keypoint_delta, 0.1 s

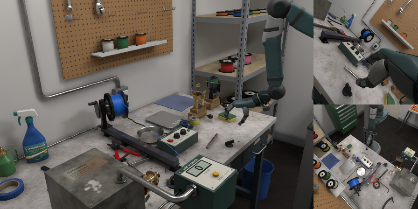R 357 584 1228, -29 95 10, -85 -30 42, 49, tips 15 15 124, 21 79 125, 4 79 125. Base. Camera 1546, -1 37 93, 100 3 0

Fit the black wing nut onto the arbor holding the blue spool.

R494535525520500499512506507t500500500i500500500m500500500 B500500500
